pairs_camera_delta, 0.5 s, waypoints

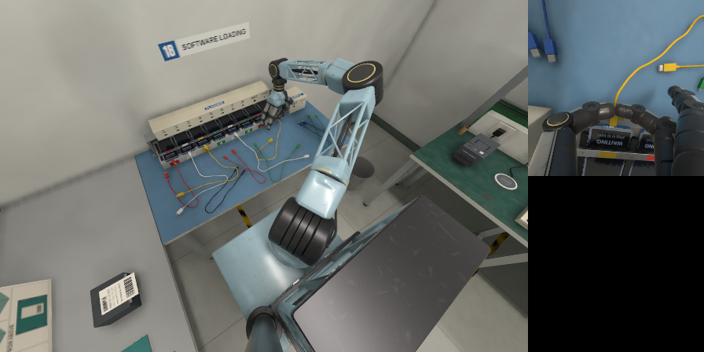R 81 -344 1137, 2 66 75, -76 50 -42, 0, tips 0 -13 159, 30 95 176, 0 7 161, -30 96 176. Base. Camera 1631, 0 -53 -85

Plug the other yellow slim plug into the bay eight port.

position x=-1 y=+1 z=-2 rotation rx=+0.2 ry=-0.4 rz=-0.3 grip=+1 thumb thumb_x=+0 thumb_y=+15 thumb_z=-10 index index_x=+0 index_y=+1 index_z=-1 middle middle_x=+0 middle_y=-24 middle_z=-18 ring ring_x=+0 ring_y=+0 ring_z=+0 | base forward=+0 left=+0 turn_left=+0.1
